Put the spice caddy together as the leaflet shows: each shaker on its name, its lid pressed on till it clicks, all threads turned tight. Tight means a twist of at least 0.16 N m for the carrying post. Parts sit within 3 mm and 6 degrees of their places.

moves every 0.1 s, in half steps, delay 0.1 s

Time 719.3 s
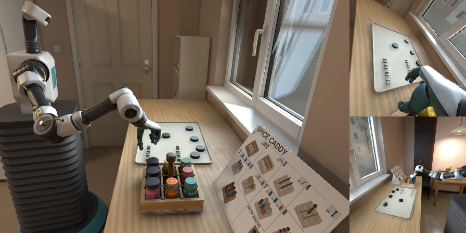C521 R478617461500600500564500577057t515510624i523582626m506583625r490540566l479539560e389593445

B506499500
B516496499
B527493499
B535491499
B540490498
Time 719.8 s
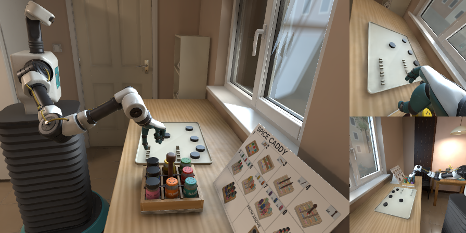C521 R485616461500600500564499577057t515510624i523582626m506583625r490540566l479539560e395593445

B541490498
B540491498
B534492499
B526494499
B515496500
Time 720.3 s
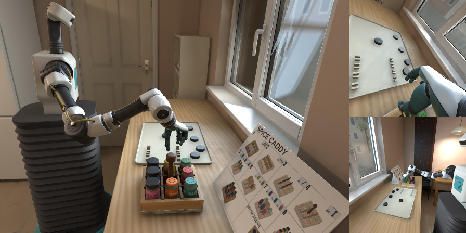C521 R507617461500600500564500576057t515510624i523582626m506583625r490540566l479539560e416593445

hold
hold
hold
hold
hold
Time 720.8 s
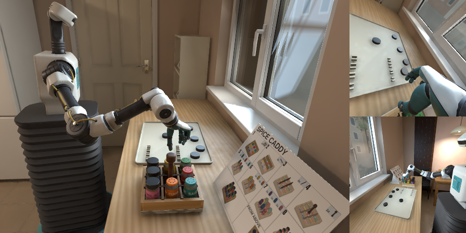C521 R508616460500600500564500576057t515510624i523582626m506583625r490540566l479539560e419593444

hold
hold
hold
R493494523500502500500
R491496548500506500500
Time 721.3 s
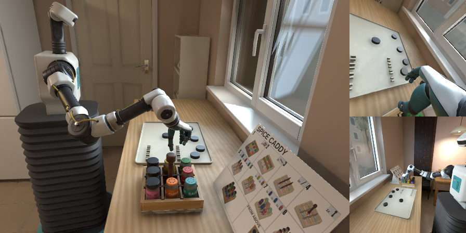C521 R509617461500600500565500576057t515510624i523582626m506583625r490540566l479539560e420593445

R485498574500510500500
R481498591500512500500
R479500603500512500500
R476502604500512500500
R476506604500512500500
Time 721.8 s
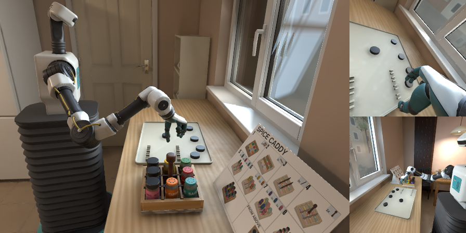C521 R505617482500600500571500570057t515510624i523582626m506583625r490540566l479539560e418601450

R476508604500510500500
R476510604500510500500
R475514602498508499500
R475518602498506499500
R477522602500504500500
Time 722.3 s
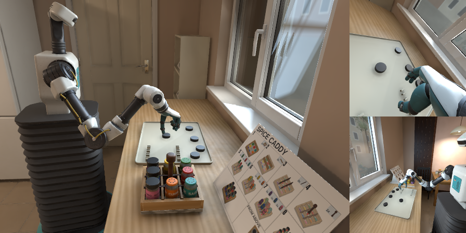C521 R499621509500600500578500563057t515510624i523582626m506583625r490540566l479539560e420619475

R479530601500504500500
R481536597500504500500
R485542586
R489548575498502499500
R494544545
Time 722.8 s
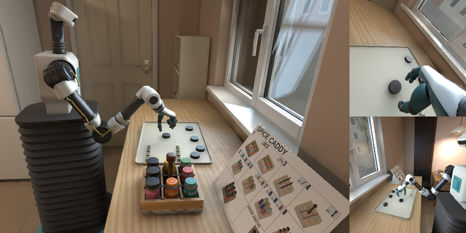C521 R495631533500600500580500561057t515510624i523582626m506583625r490540566l479539560e414628510

R497534520
R499518504
hold
hold
hold
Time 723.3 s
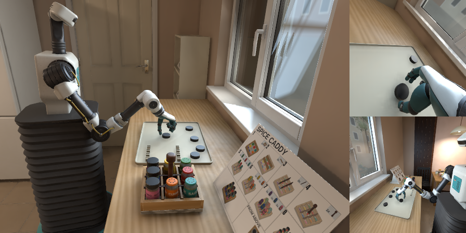C521 R495637537500600500580500560057t515510624i523582626m506583625r490540566l479539560e409629517

hold
hold
R500496500
hold
R500498500
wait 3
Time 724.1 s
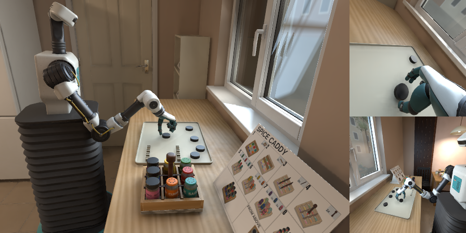C521 R495637537500600500580500560057t515510624i523582626m506583625r490540566l479539560e410629517

R497506503
R497514503
R497518503
R499516502t500505500i500496500m500495500
R499512502i500499500m500498500r500500499
R497506501i500496500m500496500r500500499
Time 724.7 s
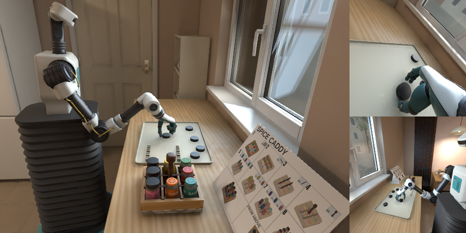C521 R495641537500600500580500560055t515511624i523581626m506582626r490540566l479539560e408630517

Rt500505500
Rt500499500i500499500m500499500r500500501
Rt500505499i500497499m500497499r500500499l500500499
Rt500504500i500494500m500495500r500500501l500501500
Rm500495500
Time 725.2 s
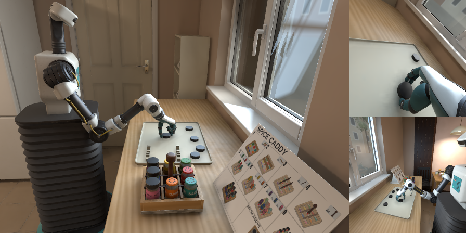C521 R495642537500600500580500560044t515518624i523577625m506577625r490540566l479539559e407630516

Rt500500501i501500500m501500500r500500501
Rt501506499i500499499m500499499r500500499l500500499
Rt501513498i499496499m500497499r500500497l500500497
Rt501515497i499494499m499494498
R497488501i499493499r500500497l501500497
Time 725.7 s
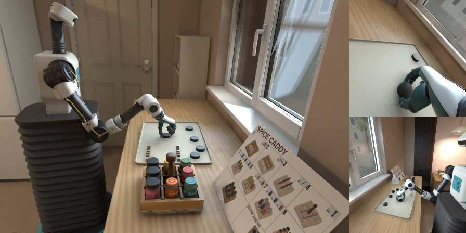C521 R495642537500600500580500560042t515519624i524576625m506576625r490540565l479540558e407630516

R497478501t501513498i499491499m500492499r500500497
R499468502m500492499r500500497l501501498
R497466501r500500497l500500498
R497476501t501514497r500500497l500500498
hold
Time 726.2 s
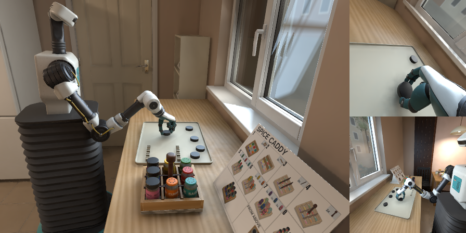C521 R495637537500600500580500560040t515519624i523575625m506574625r490540561l479540554e409629517

Rm500494498r500501497l500501498
hold
hold
R501476492500506500500
R504454478500512500500r499501499l500501499
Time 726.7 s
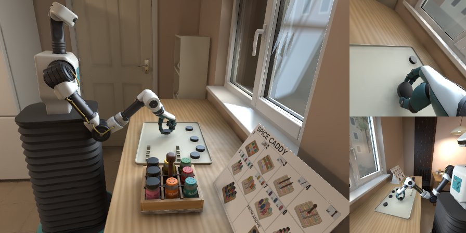C521 R495636537500600500580500560040t515519624i524575625m506574625r490541557l478541552e410629517

R507434453500522500500
R511430431500528500500
R515432414500532500500t500515498r500502499
R517442408500532500500
R517448404500534500500
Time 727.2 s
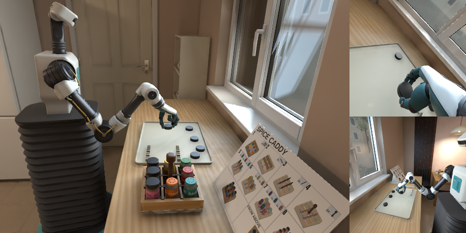C521 R499621521500600500591500541040t515519624i524575625m506574625r490542556l478542551e420625502

R516450399500534500500
R517454397500536500500
R516460399500536500500
R515464397500536500500
R513464396498536499500
